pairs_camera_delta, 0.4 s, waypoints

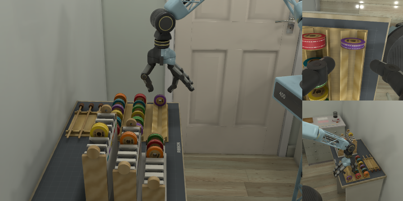R 39 -55 1524, -2 90 44, 100 3 -2, 56, tips 0 -41 175, 30 124 157, 0 39 178, -30 124 157. Base. Camera 727, 0 -90 -44

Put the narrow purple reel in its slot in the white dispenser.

position x=-1 y=+12 z=+29 rotation rx=+0.6 ry=+0.4 rz=-0.5 grip=+1 thumb thumb_x=+0 thumb_y=+0 thumb_z=+0 index index_x=+0 index_y=+0 index_z=+0 middle middle_x=+0 middle_y=+0 middle_z=+0 ring ring_x=+0 ring_y=+0 ring_z=+0 | base forward=+0 left=+0 turn_left=+0.0
